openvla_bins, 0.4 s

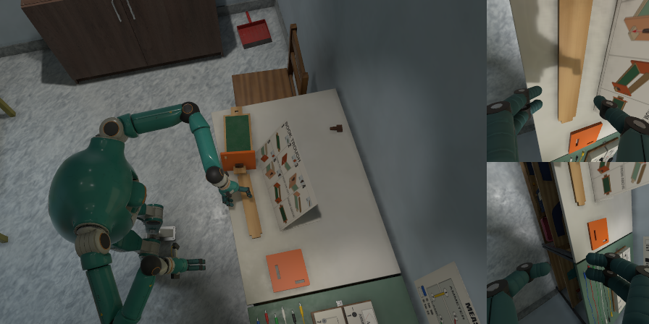R -183 408 1590, 58 21 79, 81 -24 -53, 47, tips 0 -32 130, 12 32 130, -12 31 130. L -15 167 1843, 44 49 75, 89 -34 -30, 78, tips 0 48 145, 12 -47 147, -12 -47 147. Base. Camera 1827, -6 -43 -90

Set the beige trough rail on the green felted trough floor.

128 128 128 128 128 128 94 128 128 128 128 128 128 128 128 128 156 145 142 132 78 150 157 128 128 128 128 128 128 128 128 128 128 128 128
